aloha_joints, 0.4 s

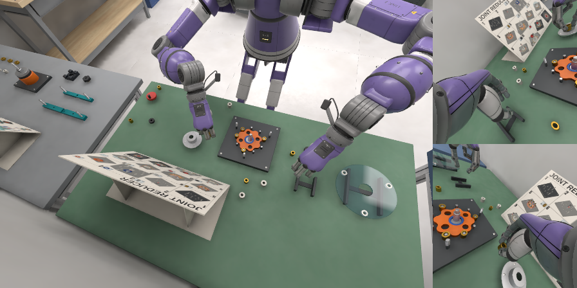R joints 79 37 -51 108 50 -75 27, 541 -72 79, -1 5 -100, 87 50 2, 6, tips 15 37 124, 24 60 125, 6 56 125, -11 43 55. L joints 125 62 -108 95 91 -43 4, 577 262 102, 0 0 -100, -87 50 0, 25, tips 15 -27 124, 24 -66 126, 6 -67 125, -10 -40 66. Torso joints 420. Base. Camera 876 135 696, -42 -24 -88, -36 93 -8
[2.187, 1.077, -1.879, 1.659, 1.583, -0.742, 0.063, 0.26, 0.015, -0.027, 0.124, 0.024, -0.066, 0.126, 0.006, -0.067, 0.125, -0.010, -0.040, 0.066, 1.374, 0.639, -0.893, 1.888, 0.870, -1.312, 0.467, 0.06, 0.015, 0.037, 0.124, 0.024, 0.060, 0.125, 0.006, 0.056, 0.125, -0.011, 0.043, 0.055, 0.420, 0.000, 0.000, 0.000]

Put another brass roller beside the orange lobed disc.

[2.214, 1.075, -1.909, 1.661, 1.595, -0.732, 0.063, 0.26, 0.015, -0.026, 0.124, 0.023, -0.067, 0.126, 0.006, -0.067, 0.125, -0.010, -0.040, 0.066, 1.448, 0.406, -0.998, 1.862, 0.741, -1.408, 0.644, 0.00, 0.016, 0.052, 0.119, 0.022, 0.049, 0.121, 0.006, 0.051, 0.123, -0.011, 0.043, 0.055, 0.418, 0.000, 0.000, 0.000]
